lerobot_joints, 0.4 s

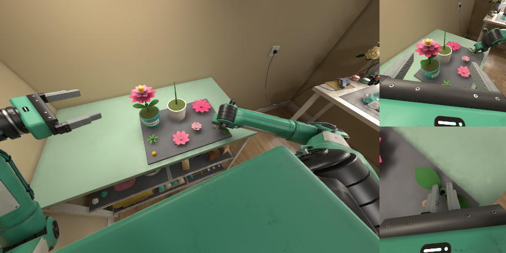R joints 20 62 -38 130 -149 98 92, 464 -382 833, 34 -33 -88, -68 -73 0, 15. L joints 32 26 -1 134 -103 82 -14, 499 139 1149, 45 -84 -29, -89 -43 -14, 110. Torso joints 616. Camera 123 -31 1400, 56 -25 -79, -40 -92 0
{"right_j1.pos": 19.5, "right_j2.pos": 61.8, "right_j3.pos": -38.1, "right_j4.pos": 130.0, "right_j5.pos": -148.6, "right_j6.pos": 97.7, "right_j7.pos": 92.3, "right_grip.pos": 14, "left_j1.pos": 31.6, "left_j2.pos": 26.0, "left_j3.pos": -1.0, "left_j4.pos": 133.8, "left_j5.pos": -102.8, "left_j6.pos": 82.1, "left_j7.pos": -14.5, "left_grip.pos": 100, "t1.pos": 616.4}

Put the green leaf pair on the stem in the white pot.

{"right_j1.pos": 24.8, "right_j2.pos": 60.8, "right_j3.pos": -36.3, "right_j4.pos": 132.1, "right_j5.pos": -144.0, "right_j6.pos": 102.9, "right_j7.pos": 89.5, "right_grip.pos": 8, "left_j1.pos": 31.6, "left_j2.pos": 26.1, "left_j3.pos": -1.0, "left_j4.pos": 133.8, "left_j5.pos": -102.8, "left_j6.pos": 82.1, "left_j7.pos": -14.5, "left_grip.pos": 100, "t1.pos": 616.5}
